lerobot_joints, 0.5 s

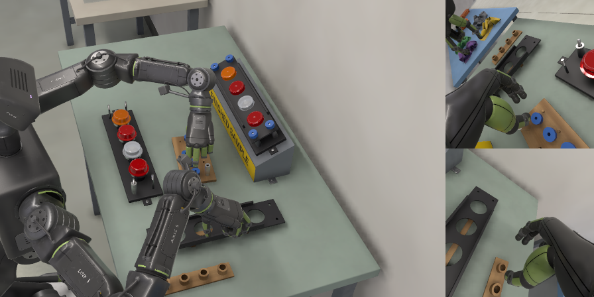R joints 123 83 -93 121 78 -94 54, 401 -393 136, -1 0 -100, 94 -34 -1, 57, tips 15 10 124, 24 83 125, 6 83 125, -10 40 66, -21 39 60. L joints 103 0 -92 51 136 -84 -70, 478 -101 93, -1 0 -100, 52 85 -1, 24, tips 14 -27 124, 24 -67 126, 6 -67 126, -10 -40 66, -22 -39 59. Torso joints 301. Base. Camera -95 -1113 1261, 40 60 -70, 86 -51 5
{"right_j1.pos": 123.3, "right_j2.pos": 83.2, "right_j3.pos": -92.7, "right_j4.pos": 121.0, "right_j5.pos": 78.2, "right_j6.pos": -94.1, "right_j7.pos": 53.9, "right_grip.pos": 60, "right_thumb_x.pos": 15.2, "right_thumb_y.pos": 10.5, "right_thumb_z.pos": 124.4, "right_index_x.pos": 23.9, "right_index_y.pos": 82.9, "right_index_z.pos": 125.3, "right_middle_x.pos": 6.4, "right_middle_y.pos": 83.1, "right_middle_z.pos": 125.4, "right_ring_x.pos": -9.7, "right_ring_y.pos": 39.9, "right_ring_z.pos": 66.0, "right_little_x.pos": -21.3, "right_little_y.pos": 39.0, "right_little_z.pos": 59.7, "left_j1.pos": 102.8, "left_j2.pos": -0.3, "left_j3.pos": -91.6, "left_j4.pos": 50.6, "left_j5.pos": 136.3, "left_j6.pos": -83.8, "left_j7.pos": -69.9, "left_grip.pos": 26, "left_thumb_x.pos": 14.4, "left_thumb_y.pos": -27.2, "left_thumb_z.pos": 124.4, "left_index_x.pos": 23.7, "left_index_y.pos": -66.7, "left_index_z.pos": 125.6, "left_middle_x.pos": 6.1, "left_middle_y.pos": -66.6, "left_middle_z.pos": 125.6, "left_ring_x.pos": -9.8, "left_ring_y.pos": -40.0, "left_ring_z.pos": 65.6, "left_little_x.pos": -21.7, "left_little_y.pos": -39.1, "left_little_z.pos": 59.1, "t1.pos": 301.5, "forward.pos": 0.0, "left.pos": 0.0, "turn_left.pos": 0.0}

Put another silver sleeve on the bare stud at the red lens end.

{"right_j1.pos": 123.3, "right_j2.pos": 83.2, "right_j3.pos": -92.6, "right_j4.pos": 121.0, "right_j5.pos": 78.2, "right_j6.pos": -94.1, "right_j7.pos": 53.9, "right_grip.pos": 60, "right_thumb_x.pos": 15.4, "right_thumb_y.pos": 10.5, "right_thumb_z.pos": 124.4, "right_index_x.pos": 23.9, "right_index_y.pos": 82.9, "right_index_z.pos": 125.3, "right_middle_x.pos": 6.3, "right_middle_y.pos": 83.4, "right_middle_z.pos": 125.5, "right_ring_x.pos": -9.8, "right_ring_y.pos": 40.0, "right_ring_z.pos": 66.1, "right_little_x.pos": -20.6, "right_little_y.pos": 39.4, "right_little_z.pos": 59.9, "left_j1.pos": 102.9, "left_j2.pos": -0.4, "left_j3.pos": -92.9, "left_j4.pos": 47.5, "left_j5.pos": 132.9, "left_j6.pos": -75.6, "left_j7.pos": -58.6, "left_grip.pos": 26, "left_thumb_x.pos": 14.6, "left_thumb_y.pos": -27.0, "left_thumb_z.pos": 124.5, "left_index_x.pos": 23.7, "left_index_y.pos": -67.1, "left_index_z.pos": 125.6, "left_middle_x.pos": 6.1, "left_middle_y.pos": -66.6, "left_middle_z.pos": 125.6, "left_ring_x.pos": -9.9, "left_ring_y.pos": -39.7, "left_ring_z.pos": 65.1, "left_little_x.pos": -21.4, "left_little_y.pos": -39.5, "left_little_z.pos": 58.7, "t1.pos": 301.5, "forward.pos": 0.0, "left.pos": 0.1, "turn_left.pos": 0.0}
